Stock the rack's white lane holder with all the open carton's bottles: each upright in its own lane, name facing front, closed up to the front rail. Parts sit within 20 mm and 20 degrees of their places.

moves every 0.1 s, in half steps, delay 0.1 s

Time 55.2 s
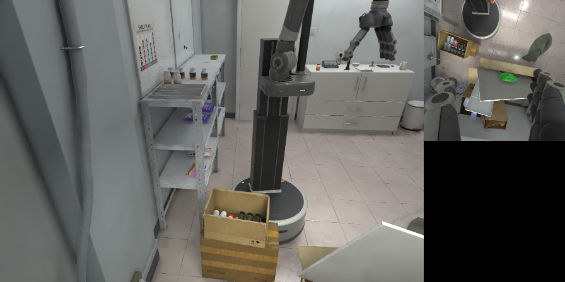C527 R665547535500600500600500507152t500408676i530590678m500590678r470590678e614474619

hold
B496500495
B485500482
R498498502 B471501466
B458502451
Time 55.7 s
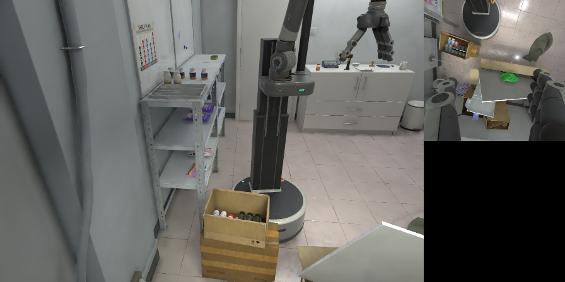C527 R661548536500600500600500503152t500408676i530590678m500590678r470590678e613474622

R496498506 B449503440
B445503435
R500500500 B444503435
B448503440
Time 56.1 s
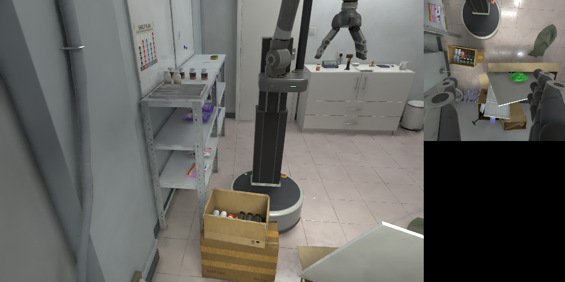C527 R639548550500600500599500485152t500408676i530590678m500590678r470590678e608474641

B455502448
B467501462
B481501479
R502502494 B495500490
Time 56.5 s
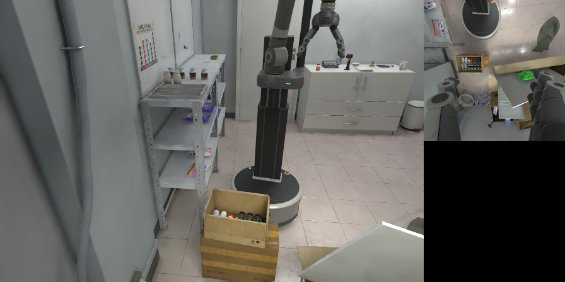C527 R625547564500600500596500471152t500408676i530590678m500590678r470590678e607474660

B503500489
B507500477
B509500464
R496500502 B512500452
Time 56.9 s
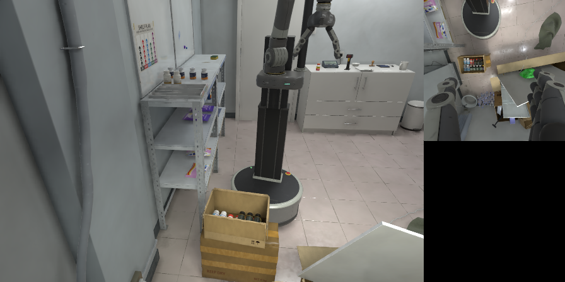C527 R618547561500600500594500466152t500408676i530590678m500590678r470590678e605474660

R496500500 B515500441
R496500498 B517499433
B518499428
B519499426
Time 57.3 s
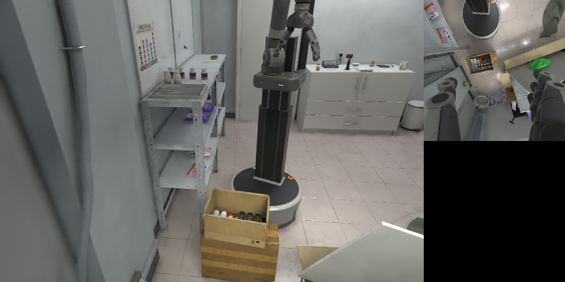C527 R590547555500600500586500449152t500408676i530590678m500590678r470590678e597474655

B519499425
B518499427
B517499431
B516499438
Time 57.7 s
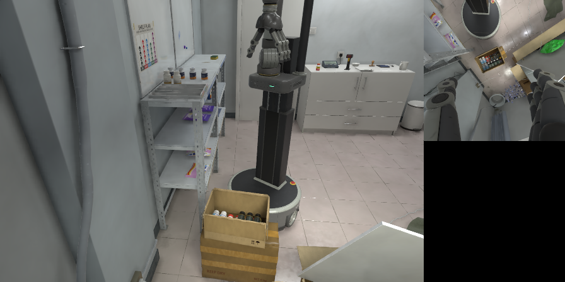C527 R557547555500600500573500432152t500408676i530590678m500590678r470590678e586474650

B514500446
B511500457
B508500469
R504500500 B505500482
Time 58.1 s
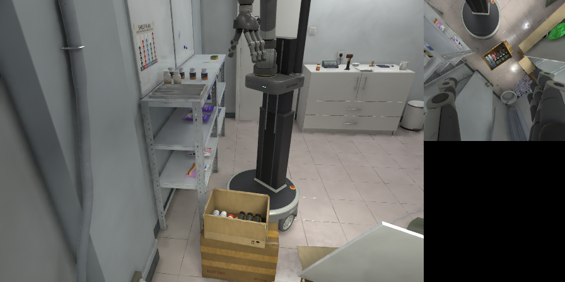C527 R534547558500600500562500421152t500408676i530590678m500590678r470590678e576474648

hold
hold
hold
hold
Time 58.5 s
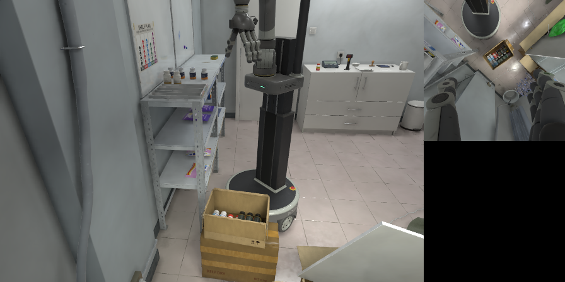C527 R532548559500600500560500420152t500408676i530590678m500590678r470590678e575474648

R500500500
hold
hold
hold
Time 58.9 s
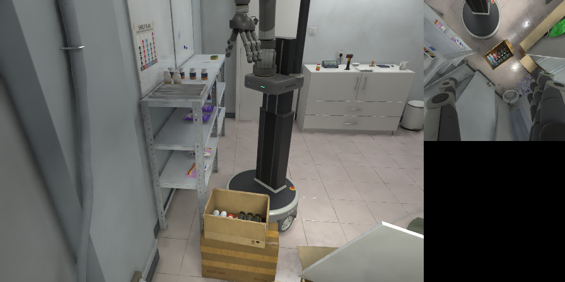C527 R532548559500600500560500420152t500408676i530590678m500590678r470590678e575474648

hold
R500502500
R500508500e500510500
R500520500e500522500
R500532500e500534500
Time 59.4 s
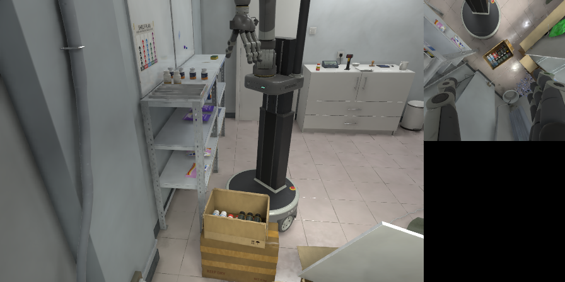C527 R532549559500600500560500420152t500408676i530590678m500590678r470590678e575475648

R500542500e500540500
R500550500e500542500
R500550500e500540500
R500544500e500540500
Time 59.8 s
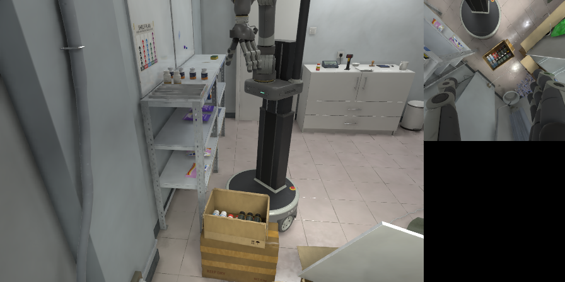C527 R532559559500600500560500420152t500408676i530590678m500590678r470590678e575483648

R500540502e500540500
R500538502e500540500
R500540500e500540500
R500538500e500540500
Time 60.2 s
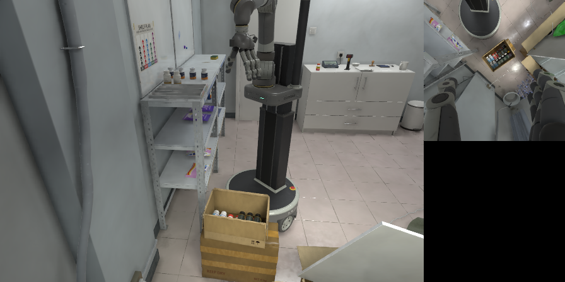C527 R532568559500600500560500420152t500408676i530590678m500590678r470590678e575492648

R500538500e500540500
R500538500e500540500
R500540502e500540500
R498540500e500540500
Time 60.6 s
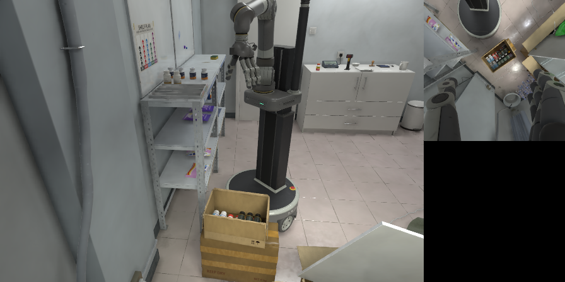C527 R532577559500600500560500420152t500408676i530590678m500590678r470590678e575501648

R500540500e500540500
R500540500e500540500
R500538500e500540500
R500534500e500540500
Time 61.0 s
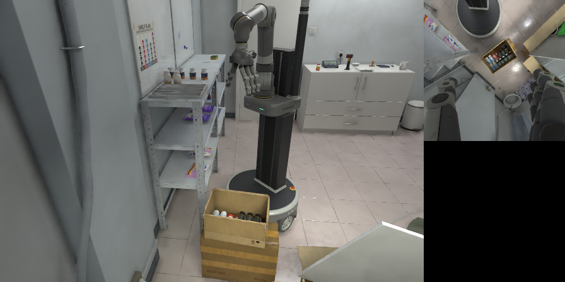C527 R532586559500600500560500420152t500408676i530590678m500590678r470590678e575510648

R500528502e500540502
R500516502e500526502
R500504500
hold
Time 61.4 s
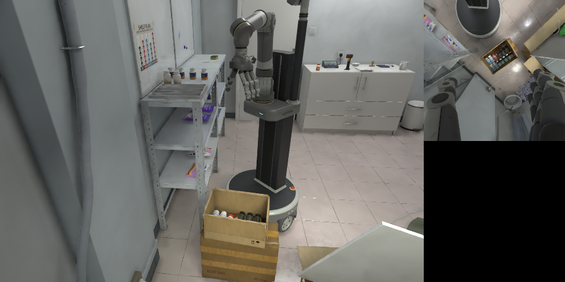C527 R532591559500600500560500420152t500408676i530590678m500590678r470590678e575518648

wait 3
Ri500502499r500502499
Ri500510495r500510495
Ri500520490r500520490
Ri500523487r500523487
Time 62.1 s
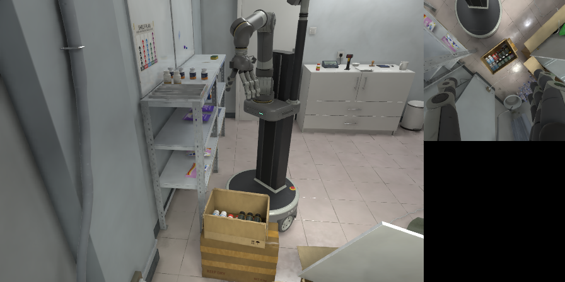C527 R532591559500600500560500420152t500408676i530593677m500590678r470593677e575517648

Ri500524484r500524484
hold
Ri500510492r500510492
hold
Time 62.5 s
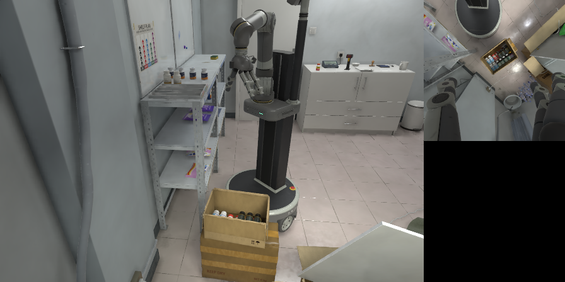C527 R532591559500600500560500420152t500407676i530620661m500590678r470620661e575517648

hold
R498510496500496500500t500502501m500497501
R499526492500492500500t500509503i500496503m500486504r500496503
R497564488500490500500t500505500i500501499m500496500r500501499
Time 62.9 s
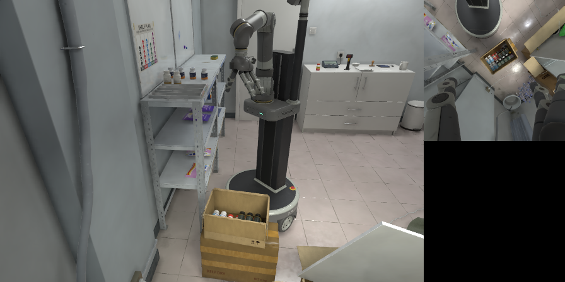C527 R532592558500600500562500421152t500408676i530624658m500589679r470624658e575517648

R497600486500486500500t500507499m500495499
R497620482500484500500t500507499m500497498
R499626482498484500500t500504501i500498502m500492502r500498502
R497628482498484500500t500499499i500501500m500500499r500501500
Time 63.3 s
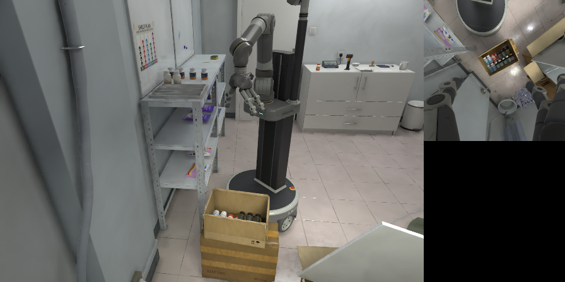C527 R531614555500600501570500428139t500418677i530625657m500580679r470625657e573519642

R497626484498484502500t500506499m500494499
R497628482498482502500t500509499i500501499m500493498r500501499
R497628482498482500500t500510499m500491499e485530435
R497628482498482500500t500508499m500490499
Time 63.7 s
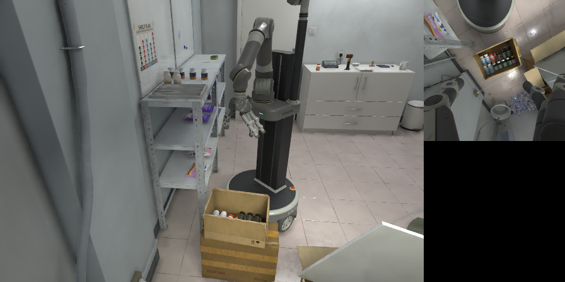C527 R531642551500600501578500438125t500424676i530624658m500572678r470624658e569523629

R497628482498484502500t500507500m500489500
R497626482498484502500t500506500m500488500
R497628484498482500500t500507500m500487500
R497628482496482500500t500508500m500488500
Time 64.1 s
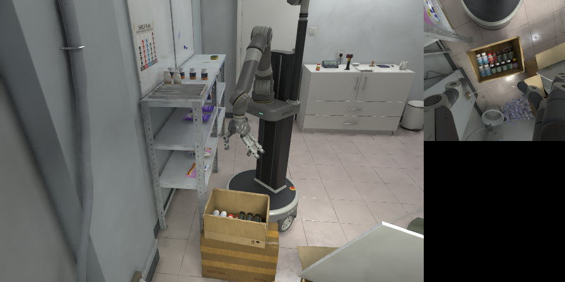C527 R530670547500600501586501448104t500431676i530622659m500559678r470622659e564533613

R497628482496484502500t500509500m500493500
R497626482498484502500t500509500m500495500
R497628482498482500500t500509500m500492500e471582433
R495628482496482500500t500509500m500488500
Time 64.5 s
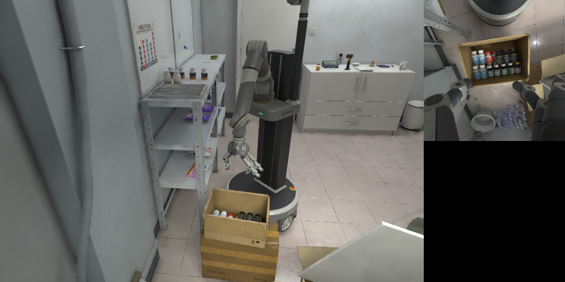C527 R530695543500600501591501458087t500439676i530622659m500550678r470622659e556548598

R497628482496484502500t500509500m500488500
R497620482498484502500t500510500m500489500
R497610484498484500500t500511500m500495500
R497588488498488500500t500512500m500495500
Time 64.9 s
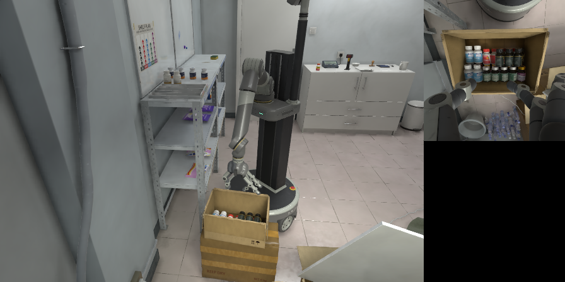C527 R529725539500600501596500471062t500451676i530622659m500536678r470622659e551568585

R499562492498492500500t500512500m500495500
R500530496m500498500
R498510498t500508498i500500499m500487497r500500499
R498500500t500504499i500502498m500499500r500502498
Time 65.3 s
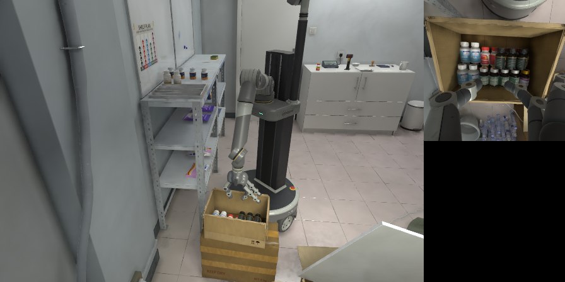C527 R529737537500600501597500476046t500463676i530622659m500532678r470622659e547581581

Rt500507498i500502498m500491498r500502498
Rt500502500i500503497m500505501r500503497
Rt500501501i500505496m500504501r500505496
R500500500498502500500
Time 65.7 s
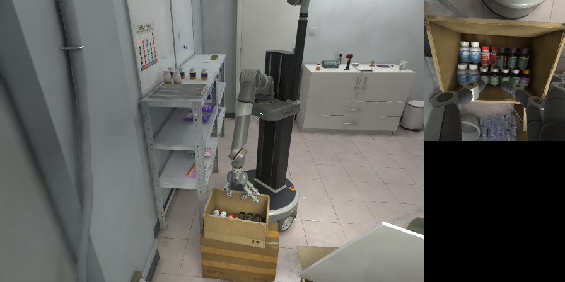C527 R529737537500600500597500476036t500468675i530620662m500527677r470620661e547581581

R502500502498514500500r500503497
R504500506500530500500i500504496r500504496
R506502506500544498500
R507502507500554498500
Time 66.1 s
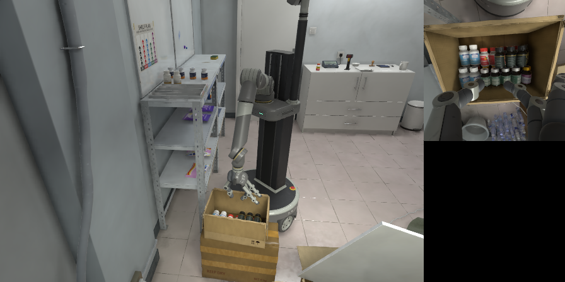C527 R530737538500600500592500461040t500467676i530622659m500530678r470620661e548580581

R505502508500558498500i500504496e525498492
R507502509500560498500i500503497e523500492
R507502511502558498500
R505502510502558498500
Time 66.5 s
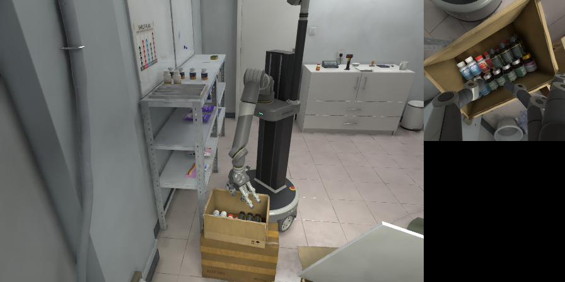C527 R531737540502600499566498425040t500467676i530621660m500530678r470621660e552580579

R507502509500558498500
R507504509500558498500i500503497
R505504510502558498500
R507502511502558496500
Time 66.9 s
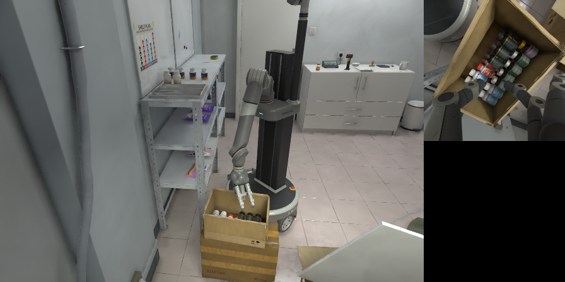C527 R532738542503600499526498403040t500467676i530620661m500530678r470621660e555580578

R507502509502558496500i500503497
R505502508502558498500e521502494
R507502509502558498500i500503497e523502494
R507502511502558498500i500503497e521504494
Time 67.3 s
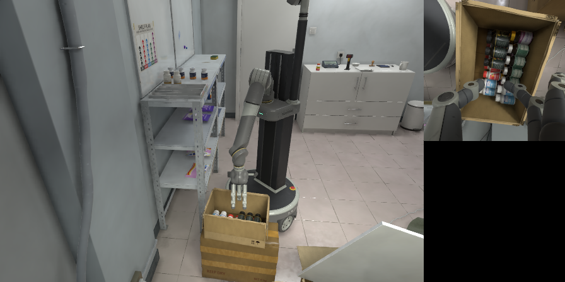C527 R534738544505600499481500402040t500467676i530618662m500530678r470621660e559581577

R507504511502558496500i500506494e518502495
R507504509502558496500
R505502510504558498500
R507502511504558496500
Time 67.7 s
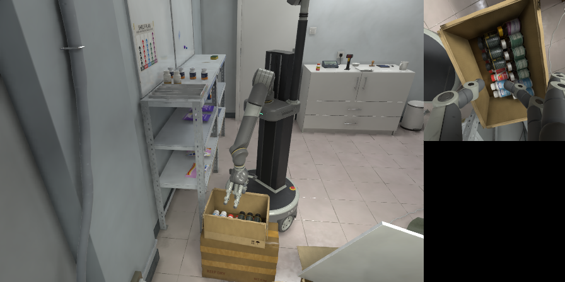C527 R535739546506600498444502417040t500467676i530618663m500530678r470621660e563581576

R507502511504558496500
R507504509504556498500
R507502509504556498500
R507502509502558496500
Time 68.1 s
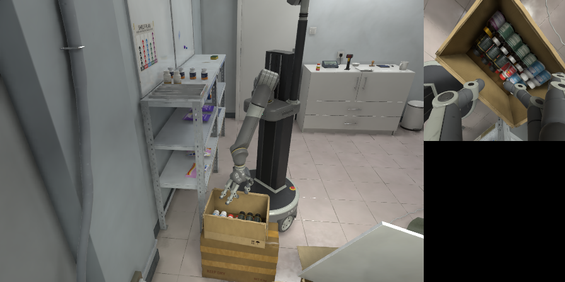C527 R537740548508600499411506454040t500467676i530619662m500530678r470621660e568582575

R505502510504558496500e520506496
R507504511504558496500e529514492
R507506509504558498500e525512494
R505514508504554498500e515518493
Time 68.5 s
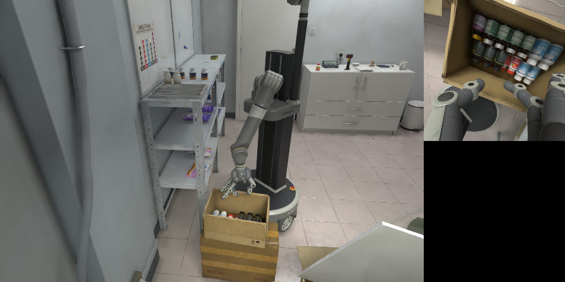C527 R539740550510600498400510499040t500467676i530619662m500530678r470621660e573584574

R504544506504538498500
R502576502502518498500
R500590502500506500500
R500586500
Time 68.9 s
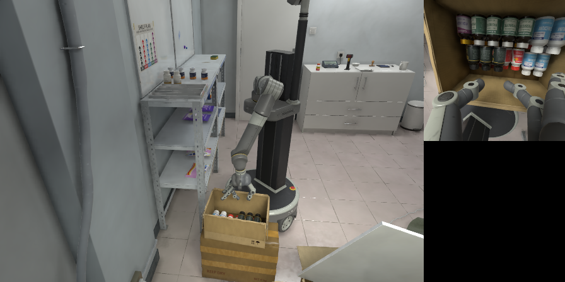C527 R539752551511599498403511523040t500467676i530619662m500530678r470621660e573593571

R500574500
R500560500
R498532500
R502508500
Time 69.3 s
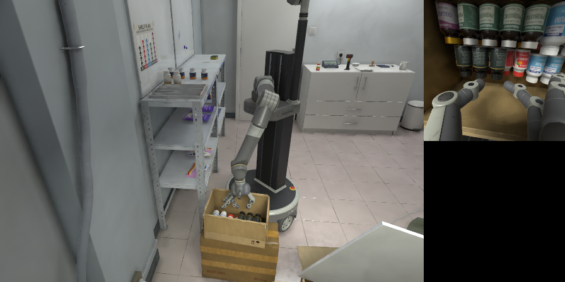C527 R539767551510599498403510523040t500467676i530619662m500530678r470621660e569608570

hold
hold
R498522502
R498544502500502500500
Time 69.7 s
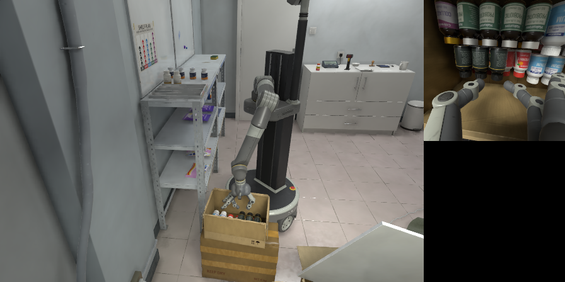C527 R539768551510599497403510523040t500467676i530619662m500530678r470621660e569608570

R496550504e494548502
R496544502e498544502
R496536502e498538502
R498526502e494528502
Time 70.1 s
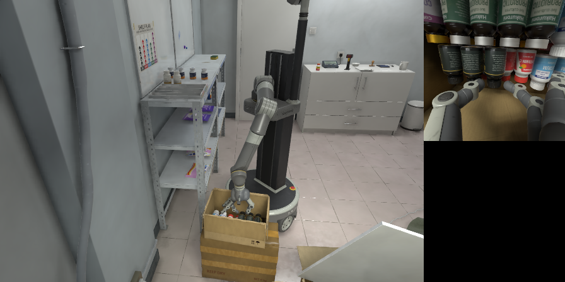C527 R539779552510599498403510524039t500467676i530619662m500530678r470621660e568618570

R498518500
R498518500
R498512500
R500504500t500498500
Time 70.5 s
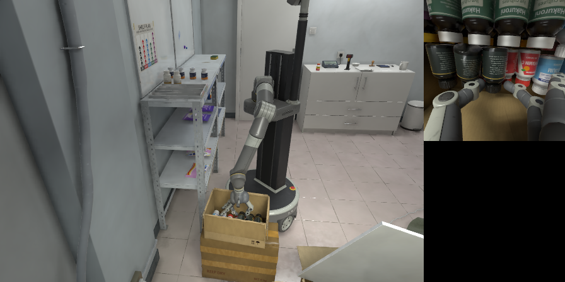C527 R538783552510599498403510524038t500469676i530619662m500530678r470621660e567623571

hold
Rt500497500
Rt500503500m500496500r500504497
Rm500495500
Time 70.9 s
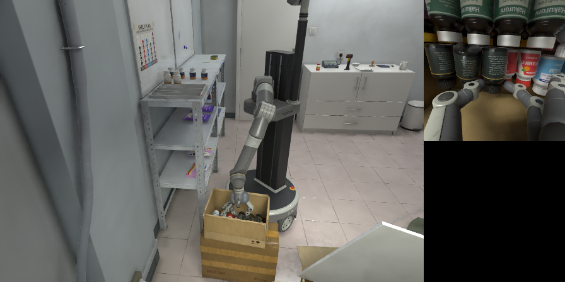C527 R538783552510599497403510524038t500468675i530619662m500530678r470621660e567623571

hold
Rt500498500m500495500
Rt500499500m500499500
Rt500502500i500504496m500496499r500497502
R500496500i500502499r500494505
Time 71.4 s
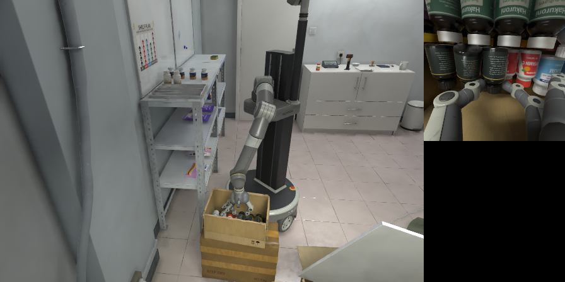C527 R538783552510599497403510524032t500470675i530619662m500525678r470625657e567623571

R500476498502500500500t500504500i500501500r500493506
R498450496506500502500i500499500r500493505
R499426490512500505500m500496499r500492506
R497414484517500507500i500498501
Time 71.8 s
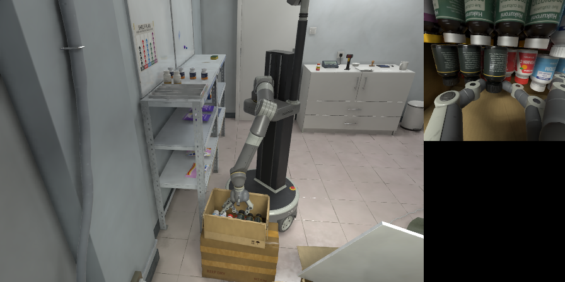C527 R538777551509600499403509524031t500471676i530619662m500525678r470617663e569619570

R496410476517500507500t500503499r500496503
R494410473511498507500e562458501
R494404479504498504500e542442503
R497398488498500504500
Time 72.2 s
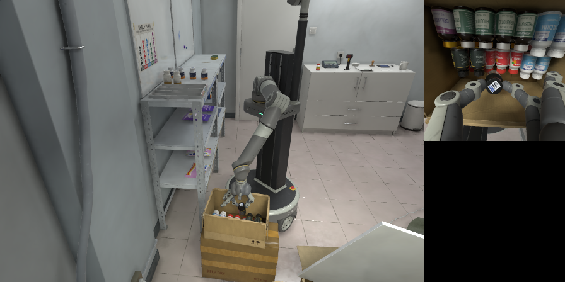C527 R537758547504600509403502524031t500471676i530611668m500525678r470611667e584609569

R498398494492500503500
R502404500490500503500
R500420502490500503500
R500440502494500502500
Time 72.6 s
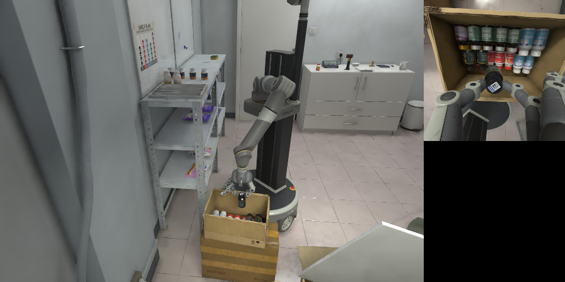C527 R537739545501600504403500524031t500472676i530611668m500525678r470611667e588589572

R500470500498500500500
R500490500
hold
R498500500
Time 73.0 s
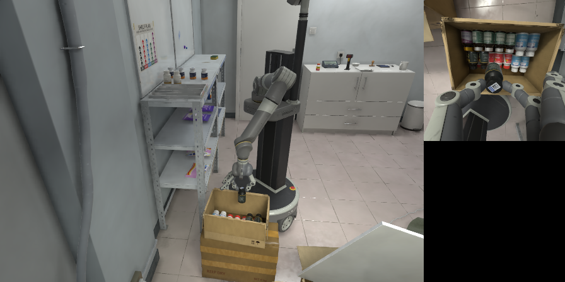C527 R537729545500600500403500524031t500472676i530611668m500525678r470611667e588580575

hold
hold
hold
hold
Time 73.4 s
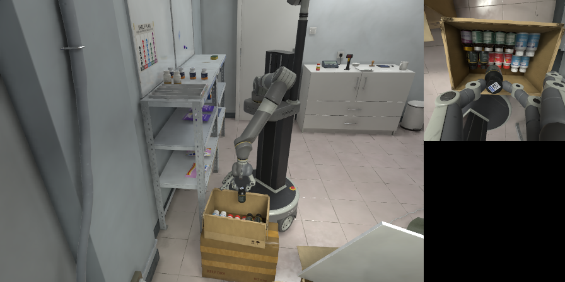C527 R536729545500600500403500524031t500472676i530611668m500525678r470611667e588581575

hold
hold
hold
hold
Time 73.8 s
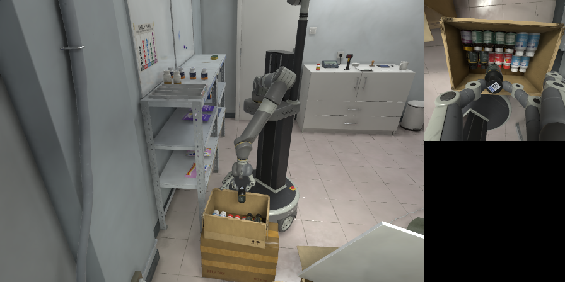C527 R536729545500600500403500524031t500472676i530611668m500525678r470611667e588581575

hold
hold
hold
hold
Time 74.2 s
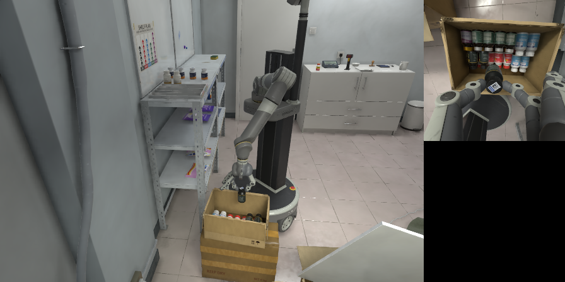C527 R536729545500600500403500524031t500472676i530611668m500525678r470611667e588581575

R496478506500502500500t500505499i500505496m500492498r500498501
R491454513t500508498i500502499m500489497r500493504
R486430521498504500500i500499500m500488497r500492505e508446523
R482414525498504500500t500508498i500499501r500492505
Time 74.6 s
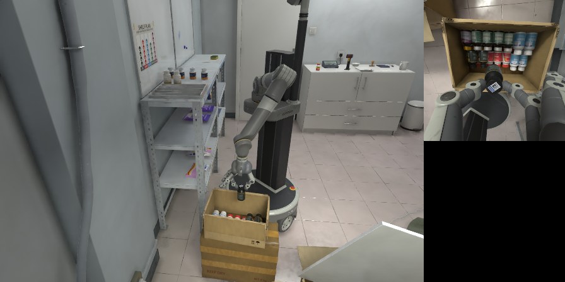C527 R535724547500600500403500525030t500472676i530611668m500525678r470609669e588577576

R480402526498504500500i500497502m500488496r500492504
R478396530500506500500i500494504r500493503
R477394532500506500500i500496503r500494503
R478394530500506500500
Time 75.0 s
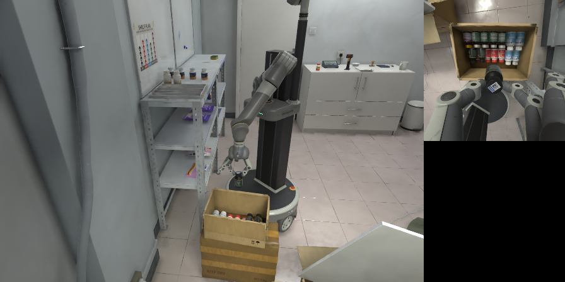C527 R531703553500600498404500529029t500472676i530608670m500525678r470599674e590560585

R478394530500506500500e512436553
R477394532500506500500i500501499r500498501e512440555
R478394530500504498500e508442557
R478394530500504498500
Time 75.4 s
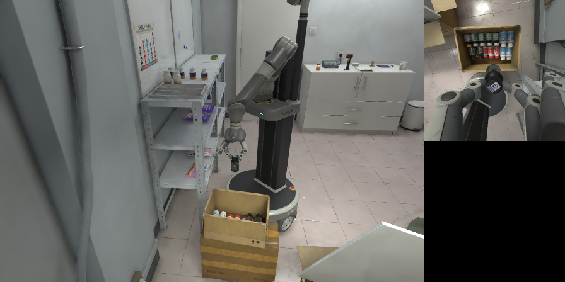C527 R526680559499600496406501533029t500472676i530606671m500525678r470595676e592545597

R478394530500506500500i500498501
R478394530500506500500i500496502
R477394532500506500500
R478394530500506500500i500496502
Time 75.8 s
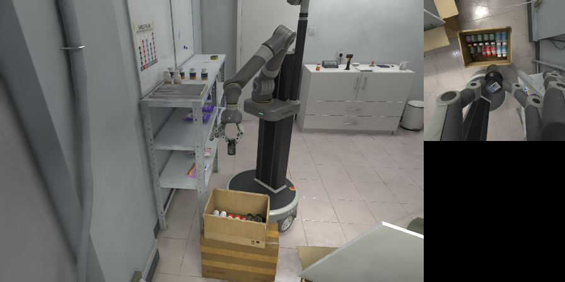C527 R522657566499600494407501537029t500472676i530605672m500525678r470595676e592533612

R478394530i500496502e499466564
R478394530502504498500e497470562
R478392530500506498500i500496502e493472566
R477392532500506500500
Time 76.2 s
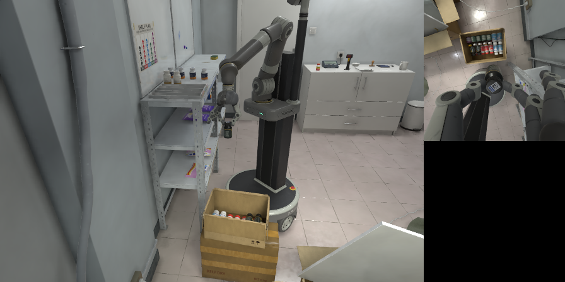C527 R517636572499600493408502540029t500472676i530601674m500525678r470595676e592524628

R475396536500506500500
R471398540500506500500i500497501
R466404549500506498500e504494528
R463410557500506498500e525506488
